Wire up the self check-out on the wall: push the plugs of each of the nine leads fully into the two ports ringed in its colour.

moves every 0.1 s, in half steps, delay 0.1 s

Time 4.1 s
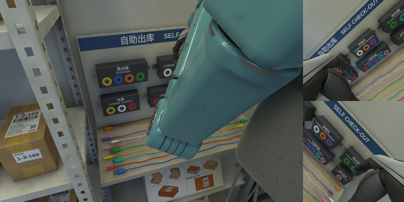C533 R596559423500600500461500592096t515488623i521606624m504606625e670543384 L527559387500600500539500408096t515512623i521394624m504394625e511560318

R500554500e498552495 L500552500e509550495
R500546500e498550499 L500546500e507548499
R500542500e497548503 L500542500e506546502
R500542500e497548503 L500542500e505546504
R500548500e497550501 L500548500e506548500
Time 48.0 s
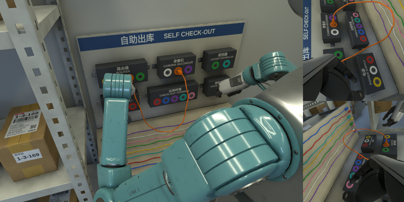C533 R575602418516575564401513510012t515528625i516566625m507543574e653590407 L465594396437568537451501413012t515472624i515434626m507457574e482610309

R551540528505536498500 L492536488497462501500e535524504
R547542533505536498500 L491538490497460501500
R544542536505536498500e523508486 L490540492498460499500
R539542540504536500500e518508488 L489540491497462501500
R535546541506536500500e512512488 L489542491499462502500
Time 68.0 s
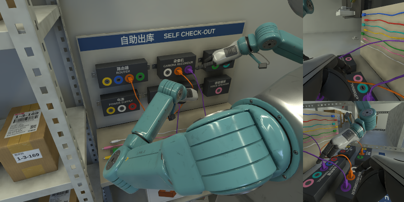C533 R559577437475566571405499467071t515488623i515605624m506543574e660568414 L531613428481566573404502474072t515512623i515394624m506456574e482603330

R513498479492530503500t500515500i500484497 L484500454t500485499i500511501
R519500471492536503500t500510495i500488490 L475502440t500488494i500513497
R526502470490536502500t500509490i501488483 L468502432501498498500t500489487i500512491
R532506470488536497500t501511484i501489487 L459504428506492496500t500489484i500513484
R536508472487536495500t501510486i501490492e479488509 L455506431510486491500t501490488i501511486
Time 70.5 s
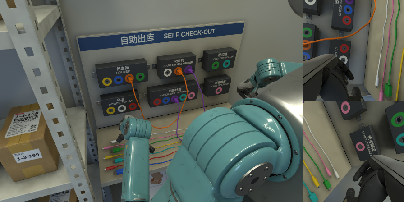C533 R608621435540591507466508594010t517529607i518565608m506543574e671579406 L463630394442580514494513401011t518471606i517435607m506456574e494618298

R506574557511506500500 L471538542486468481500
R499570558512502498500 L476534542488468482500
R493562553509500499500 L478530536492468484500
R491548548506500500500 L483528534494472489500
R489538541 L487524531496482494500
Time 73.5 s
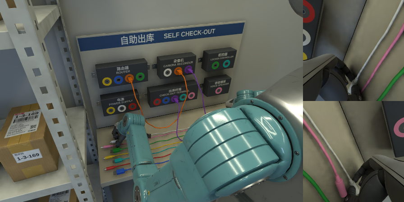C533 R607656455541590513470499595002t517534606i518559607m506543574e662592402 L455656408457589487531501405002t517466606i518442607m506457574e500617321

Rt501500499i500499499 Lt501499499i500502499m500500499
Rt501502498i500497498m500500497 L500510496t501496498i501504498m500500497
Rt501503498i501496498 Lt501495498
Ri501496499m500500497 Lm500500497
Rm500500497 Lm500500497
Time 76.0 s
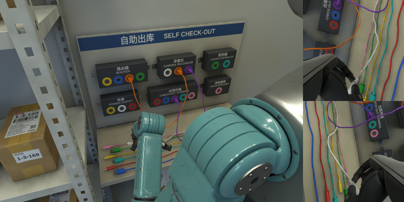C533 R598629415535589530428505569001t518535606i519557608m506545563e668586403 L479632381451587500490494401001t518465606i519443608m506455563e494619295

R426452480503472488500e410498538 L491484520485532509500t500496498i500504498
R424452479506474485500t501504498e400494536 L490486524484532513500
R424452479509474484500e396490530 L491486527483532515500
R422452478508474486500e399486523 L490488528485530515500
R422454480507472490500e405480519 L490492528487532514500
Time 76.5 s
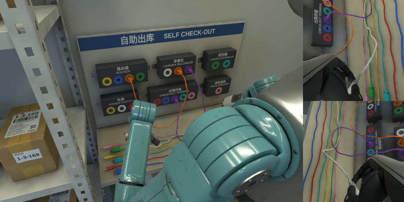C533 R579616410536582544414512549001t518535607i518557608m506545563e643584411 L476627387442582503464478409001t518465606i519443608m506455563e484613304

R423454483506472492500e414476514 L489492530488532512500
R422454484505472493500e422466510 L489494530492532510500
R422454484502472494500e429446514 L489494530492532508500
R422456489500470496500e441444510 L490496528494532504500t501495498
R423458498497470497500e453456504 L488496528496532500500
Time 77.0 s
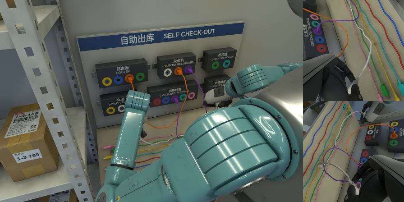C533 R558604406529578556405517526001t518535607i518557608m506545563e622574415 L473625396437576514442465426001t518465606i519443608m506455563e478607310

R422458510494470500500t500505498i501495497 L488498528497534497500
R423460522493470501500t500504498 L489498526496534494500
R427464539490470502500t500505498 L489498526495532491500
R433468552487470501500t500506497i501494496 L489498526496532490500
R441476564485468500500t500507497i501493496 L488500523495532487500
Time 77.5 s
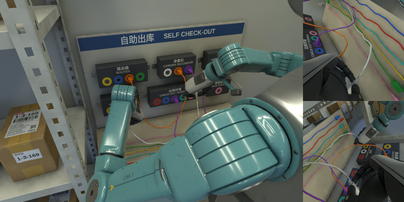C533 R537594411515581556402519499001t518535607i518557608m506545563e616566415 L471625403447580528421466448001t518465606i519443608m506455563e474602315

R449482570483468499500t501508496i502492495 L487498521493532486500
R462488571483472499500 L488498523494526484500
R471492564485478500500t501509495i502491494 L489498532494520484500
R479496554490486502500 L488500534494512489500
R486498544496492500500 L489500537
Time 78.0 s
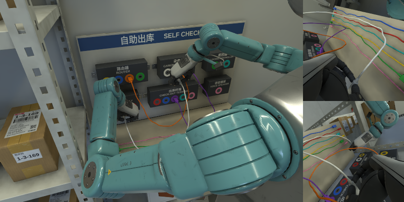C533 R525590428503589546406518472000t518535606i519557608m506545563e613563415 L468625411466588534408476470001t518465606i519443608m506455563e473596326

R492500529500498500500 L494500526
L497498512
R499500502t500507497i501492496
Rt500504498i501495497 L500500500
Rt500503499
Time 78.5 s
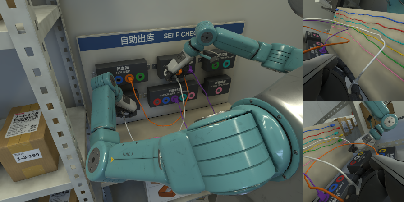C533 R524590433502589545406517471000t517535606i518557608m506545563e612562415 L467625415467588534407476471001t518465606i519443608m506455563e473594329

hold
Ri501496497
hold
hold
hold
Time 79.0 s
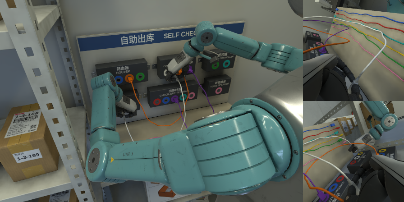C533 R524590433502589545406517471001t517535607i519557608m506545563e612562415 L467625415467588534407476471001t518465606i519443608m506455563e473594329

hold
R486500507 L497506512500502500500
R474502515500502500500 L494510524500504500500
R472502521 L492508529500504500500
R480502522 L493504527500504500500
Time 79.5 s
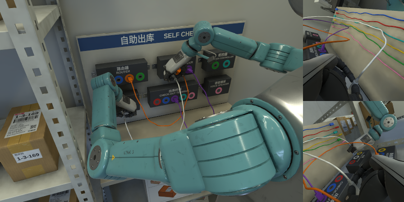C533 R520590435503589545406517471001t517535607i519557608m506545563e608561413 L466626418467588534407476473001t518465606i519443608m506455563e474593333

R488500519500500500500 L495502522
R494500515 L496500514
R496500509 L496500509
R497500507 L497500507
R498500506 L500500506
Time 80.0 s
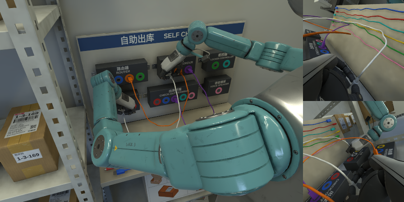C533 R518590439503589545406518472001t517535607i519557608m506545563e605560412 L465627423468588534406476474001t518465606i519443608m506455563e475590337

R500500506 L500498506
R500498506 L498498506
L498498506t500495498i500505498
R500498504t501505498i501495497 L498498506t500494497i501506497
Rt501506498i501494497 Lt500493497i501507497
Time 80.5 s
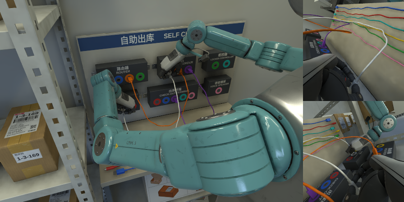C533 R517590440503589545406517472001t517535607i519557607m506545563e605559412 L465626424468588535406476474001t518465606i519443608m506455563e476589338

R500500504t501507497i501493496 L498498504t500492496i501507496
Lt500491496i501508496
R500500504t500508496i501491495 Lt500490495i502509495
Rt501509496
Rt501511494i502489493 Lt500488494i502511494
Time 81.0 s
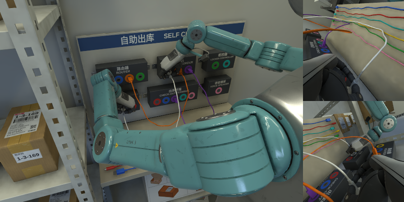C533 R517590440503589545406517471001t518535606i518557608m506545563e605559412 L465626424468588535406476474001t518465606i519443608m506455563e476589338

Rt502518489i504483488m500500501 Lt501481489i503517488m500500501
R501498507t503521487i505480486 L500498504t502478486i504520485
R501498509i505480485 L500498506
R500496511m500500499 L499498508m500500499
R501496513t502521486 L498498510
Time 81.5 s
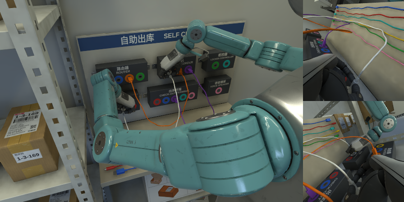C533 R517590440503589545406518471000t518535606i518557608m506545564e604559412 L465626424468588534406476474000t519465606i519443608m506455564e476589339

R500496515 L497496512t502478485
R501496518 L496496514
R501498518 L493496517
R500498520t501519488i505479484 L493496517
R500496520 L495496517
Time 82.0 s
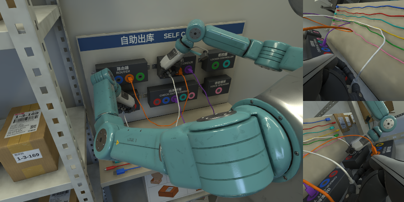C533 R517590442503589545406518471000t519537605i518557608m506545562e603559412 L464626425468589534406476474000t520464606i519443608m506455563e477588341

R501496522 L493496517
R503498525 L490496518
R504498526t502520487i504480486 L490496518
R504498526 L490494519
R504498526502504501500
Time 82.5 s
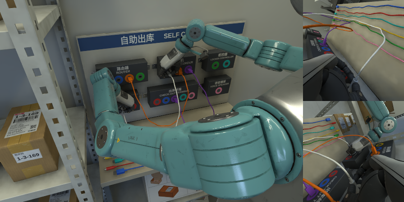C533 R517589442503589545406518470000t519537605i519558608m506545562e603558412 L464626426468589534406476475000t521463605i519443608m506455563e477587342

L490496518
L491496516
hold
hold
R503500514t500511494i502487493 L494498508t500488494i502513493
R501500503t500501500i500498500 L499500502t500499500i500502500
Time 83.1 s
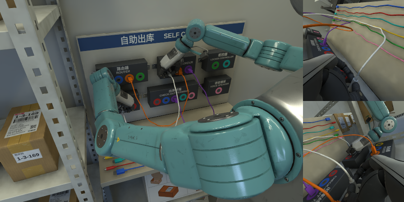C533 R517589442503589545406518471000t520537605i519558608m506545562e604558412 L464626426468588534406476475000t521463605i519443608m506455563e477587342

R499500502t500499500i500501500 L499500502t500501500i501500500
Rt501498500i501501500 Lt500502500i500499500
Rt500498500i500502499 Lt500502500i500498500
R501502503t500497500i500502499 Lt500502501i500497500
Rt499493501i499506499m500499504 Lt499507500i500493499m500501504
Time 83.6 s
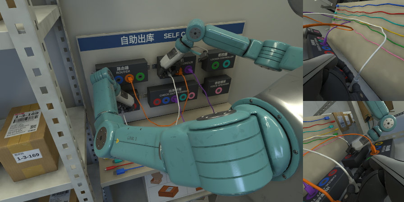C533 R517589443503589545406518472003t520534605i519561608m506545562e604558412 L464626426468588535406476474004t521466605i519440609m506455563e476587341

R502498496i499506500m500498507 L502498496t497507501i499494499m500501506
R500484485t498496501i499504500m500498507 L507484488t497504501m500500506
R504470469i499501500m500500506 L515468476500498500500t498500501i499499500m500500506
R511464444498500499500i500499500m500501505e516486509 L522462459502492496500m500500506
R517468423496502500500i500499500 L523464447504484495500
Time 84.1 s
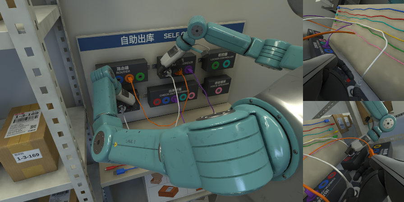C533 R518584436503589545406518472011t518529606i517566608m506543572e605557413 L466620421468588534407477472011t518472607i518434608m506456572e474590336

R524480408493510501500 L524472438509474493500
R531494400493520501500m500500501 L525478437513468490500
R548510407492528503500 L524484434513466490500
R563522422491534505500 L522488433513464490500e506542418
R582534450491536505500 L522490431514464493500
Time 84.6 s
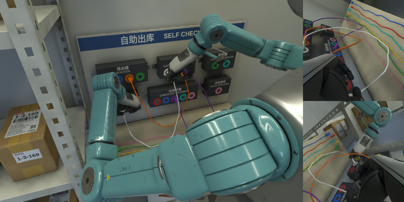C533 R529584412508592539401513490010t518529606i518565608m506543574e613561415 L472615404464587534418488445011t518471607i518434608m506456574e472601315

R594542472491538505500 L518492432514464493500
R599546492494538504500 L512496431511464494500
R599548507496538505500 L505500432510462496500
R600550516498536506500 L491504438510462498500e530524428
R599548522500536504500 L476510444508462497500e533522436
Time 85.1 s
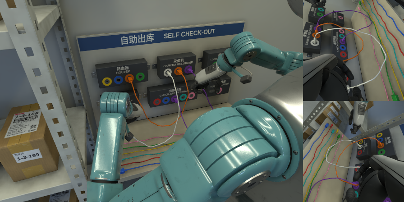C533 R555596410514594531403507523010t518529606i518565608m506543574e635572417 L474614386457585530441499419011t518471607i518434608m506456574e478608293

R598548526501538503500 L461516458506462496500e531518452
R594550529502538501500 L449522472505462498500e528516469
R592552534504538502500 L446530488503462499500e528518490
R590554538504538502500 L446538503501462498500e526520511
R585558540506538500500 L453542519501462498500e526522531
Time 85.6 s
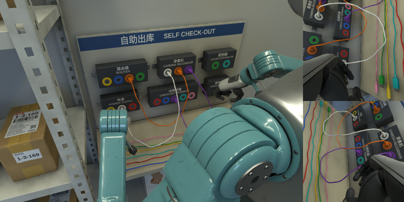C533 R580609418522594527416504555010t518529606i518565608m506543574e659578411 L461621380451585518472504404011t518471607i518434608m506456574e485613287

R579562544507538499500 L459546530499460497500e529524545
R570566549506538496500 L465548537497460497500e530522558
R564572555506540496500 L469548543497460497500
R549576560507540494500e511518485 L474546546497460497500
R536578563507538494500e492522492 L481542546496462494500
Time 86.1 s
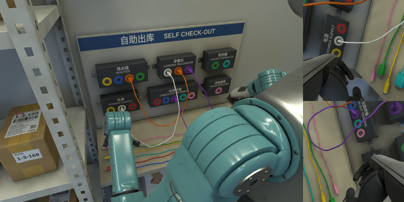C533 R598627431533592522441502581010t518529606i518565608m506543574e670583404 L452633388451587498509502400011t518471607i518434608m506456574e493618302

R519572562506536496500e475528498 L484538543499464493500
R507564555505532498500e465530500 L486536539500468496500
R497550544503520499500 L487534536499482497500
R493538532 L489532530500494500500
R495522517 L495520517
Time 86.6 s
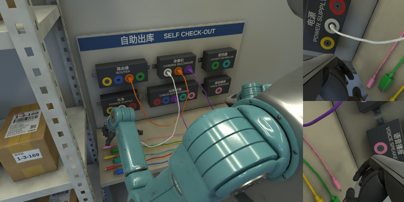C533 R601643444540590516461501592010t518529606i518565608m506543574e664589404 L448643398457589486531500405011t518471607i518434608m506456574e498618316

hold
hold
R500498500 L500500500
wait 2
R499522502 L500522500
R499544502 L502546501
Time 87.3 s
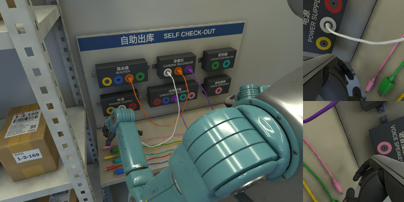C533 R601644445539590517460500592010t518529606i518565608m506543574e663589404 L448644399456589487530501405011t518471607i518434608m506456574e498618316

R498554499500502500500 L502554501498500499500
R498548499502502501500 L500548500
R500538500 L500538500
R500526500 L500526500
R500512500 L500514500
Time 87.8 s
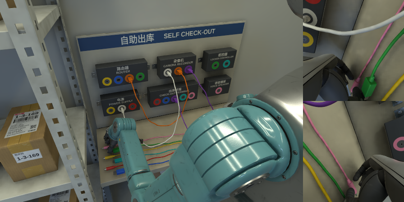C533 R600656445540590517462500592010t518529606i518565608m506543574e661594401 L448656399457589486530500405011t517471606i518434608m506456574e500619315

L501508498
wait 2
Rt500501501i500500501 Li500501501
Rt500505501i500496501 Lt500496500i500504501
hold
Rt501504500i501495500 Lt500496500i500505500
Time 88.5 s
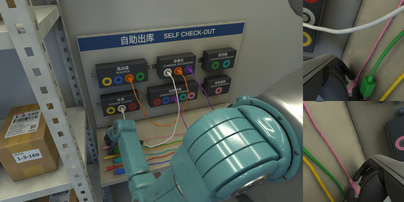C533 R600656446539590517462499592008t517531607i518563608m506543574e661594401 L448656399456589487530501405009t517470606i518436608m506456574e500619315

Ri501495500 L501508498498498499500i501505500
Rt501502500 Lt500498500
R501508498t501502500i500496501 Li501504501
Rt501503500i500496501 Lt501498500i500504501
Rt501499500i500500501 Lt501497500i500504501
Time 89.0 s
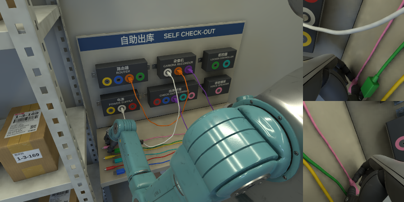C533 R600656446539590517461499592002t517534606i518558607m506543574e661594401 L448656399457589487531501405003t517466606i519441607m506456574e500619316

Rt501502499i500498499m500500499 Lt501501500i499500500
Rt502504498i501496498m500500497 Lt501499499i500501499m500500499
Lt501497498i501503498m500500497
Rt501504498m500500497
Rm500500497 Lt501496499i501504499m500500497
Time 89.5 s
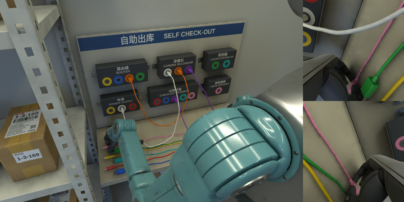C533 R600656446539590517462499592001t517535606i519558607m507543571e661594401 L448656399457589486531500405001t517465606i519442607m506456572e500619316

Rm500500497 Lm500500497
Rm500500497 L502508496m500500497
Li500505499m500500497
Ri501495499m500500497 Lm500500497
R497494492t501507497i501493497m500500497 L506496496t501493497i501508497m500500497
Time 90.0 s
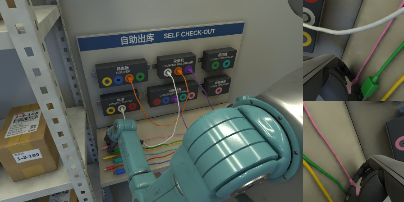C533 R600656446539590517462499592001t517535606i519558607m507543567e661594401 L448656399457589487531501405001t517465606i518442607m507456567e500619315

R492474488t501508496i501492496 L510478496t501492496i502509496m500500497
R490452478499496497500i501492496m500501498e504482510 L520454489500504500500
R492438462499490497500t501506498i501494498e511476509 L528438475502510501500t501494497i501506497m500499498
R497442436499484497500t501504499i501496499e521482502 L535440452503516499500t500496498i500504498
R503452416499480497500i501496498m500501499e528490495 L541450433503520499500t500495497i500505497
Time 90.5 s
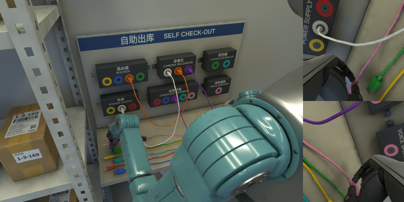C533 R598644437539590519455500589001t517535606i519557608m507544563e664590402 L454645394456589490525501403001t517465606i519443608m507455563e500620309

R505464405499478497500t501506497i501495497e525496491 L549462421503522499500t501494497i501506497
R505470400497476497500t501507497i501494497e519500491 L554468419503524499500t501493496i502507496
R490468415497476497500t501508496i501493496 L556468439503524499500t501492496i502508496
R471462440497478497500t501509496i501492496 L556462469503524497500t501491495i502509495
R472460484499484497500 L558470496505526498500i501509495
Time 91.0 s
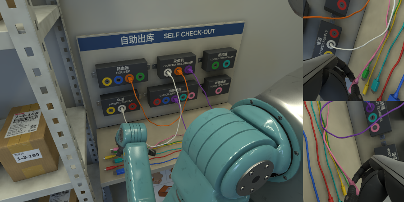C533 R596635415536589526437502578001t517535606i518557608m507545563e666591402 L468635378456590503503505400001t517465606i520443608m507455563e500621289

R492462525t501507496i501493496 L561484510505532498500
R502466557499498497500t501504498i501496498 L568492518506534500500t501493497i500507496
R497476575498500495500 L576494521507534503500t500496498i500504497m500500499
R490484574498496490500 L581496525509534510500i500504498
R486490564497490486500t501505497i501495497e483474521 L582496526511534515500
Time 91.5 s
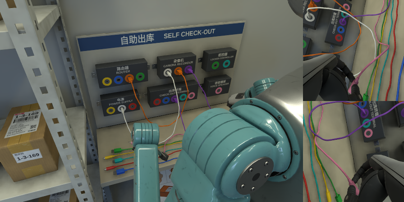C533 R594627429539588527434506575001t518535606i519557608m507545563e664585406 L487632383457588521474510404002t517465606i519443608m507455562e501620285

R489494547496482483500 L582494526513534516500
R491498531497476481500t500504498i500496498 L581494525515532517500
R493500521499472482500 L581496525515532515500e515506500
R494500519500470485500 L580496527514532513500e512506503
R495500517499468487500 L579494529513534510500e502504510
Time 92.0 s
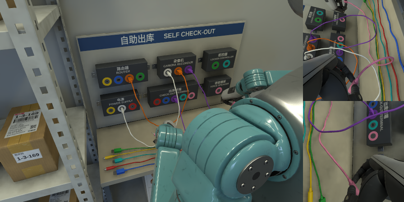C533 R592626438546582534422519559001t517535606i518557608m507545563e662580409 L508630391454577545445515418002t517465606i518443608m507455562e504621285

R495500517499470487500 L576494530514534508500
R496502516498470488500 L576494530514534504500
R496500516499470493500 L576494530511534500500i501505497m500500501
R498498514500470496500 L577494528509536499500
R499500513499470497500 L576494530505536498500
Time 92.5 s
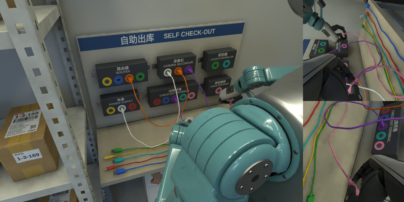C533 R591626442542578546410527535001t517535606i518557608m507545563e664576410 L529628399469569565422520441002t517465606i518443608m507455563e502621292

R499500513496470500500 L574496529502536496500
R499500513495470502500 L574496529500536496500t501494498i501506497
R499498513494470504500 L576496532498536495500t501493497i501507496
R500500511493470506500 L576496536494532493500t501492497e500492578
R500500511491470507500 L562496554488524493500t501491496i502509495e515490589
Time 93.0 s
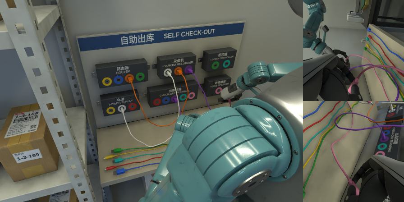C533 R590626446527581553404527508001t517535606i518557608m507545563e671572408 L550627408493570571408523467001t517465606i518443608m507455563e498619309

R502500510488470508500 L541498578483514493500t501492497i502508496m500500499
R502500510488472508500 L514496595482506492500t501491496i502509495
R502500510486472507500 L496498596482504492500e492450605
R500500511486472507500 L485496587483504495500t502490495e485444593
R499500513489472506500 L481498577484504496500e494450576
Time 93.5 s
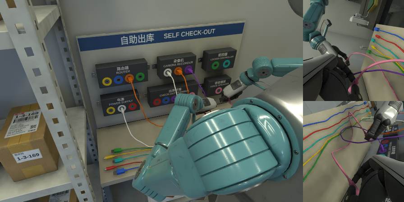C533 R590626448508588547404519480001t517535606i518557608m507545563e674569407 L554627430502581559407524471001t517465606i519443608m507455562e499610336

R497500518492480503500 L483500560491502496500
R493498523 L486498548
R492498518 L489500530500500500500i501509495
R496500509 Lt501494497i501506497
Lt500496498i500504498
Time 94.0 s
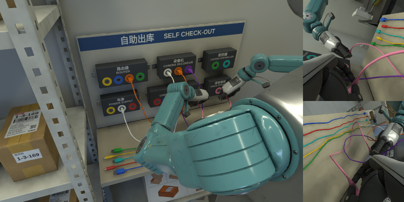C533 R588626452502589545406517471001t517535606i518557608m507545563e672569409 L552627441504583555407524471001t518465606i519443608m507455562e500603345

hold
L500500500
Lt501495498
hold
R498500504500498500500 L500500504
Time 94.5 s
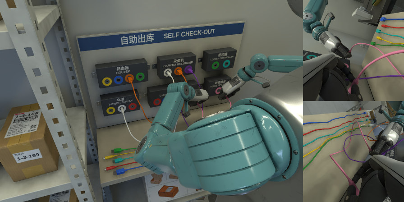C533 R588626452502589545406517471001t517535606i518557608m507545563e672569409 L552627441504583555407524471001t517465607i518443608m507455562e501604345

R494502519500496500500 L495498522501504498500
R489502532500494500500e477496512 L492496534503506499500
R487502531 L492498534
R491500522500498500500 L494500524500502500500
R497500512 L496500514
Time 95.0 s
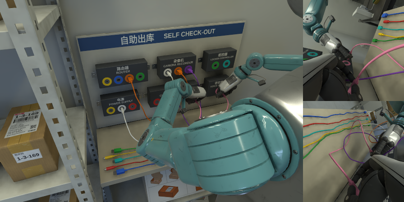C533 R586627458501590545407517468001t517535606i518557608m507545563e667569411 L550627448506583556407525474001t517465607i518443608m507455562e502600350

R498498510 L497498507
L498500506
R498500506 L498500506
R498498504 L498498504
R498498504 L497498503
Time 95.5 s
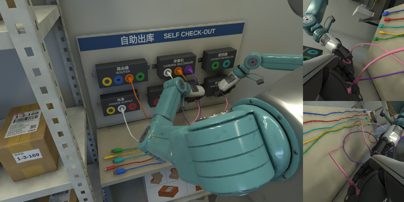C533 R586626460501590545407517468001t517535606i518557608m507545563e666569412 L550626449507583556407525474001t518465607i518443608m507455562e503599351

R498496504 L497498503
R500498504 L497498503i501505498m500500501
Rt500505498i501496498 Lt500494497i501506497
Rt500506497i501495497 L498500504t500493497
Rt500507497i501494497 Lt500492496i501508496
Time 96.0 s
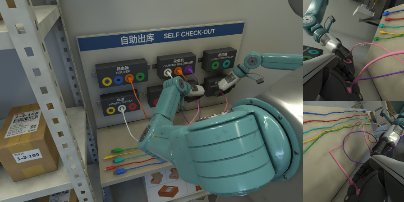C533 R586626460501589545407517468001t518535606i519557608m507545563e666569412 L549626449507583556407525474001t518465607i518443608m507455563e503598351

Rt500508496i501493496 Lt501491495i502508495
Rt501509496i502492496 Lt501490495i502509495
Ri502492495
Rt501514492i503487492m500500501 Lt501485492i502514492
R498498504t501516491i502485491 L499498502t502478486i504520486
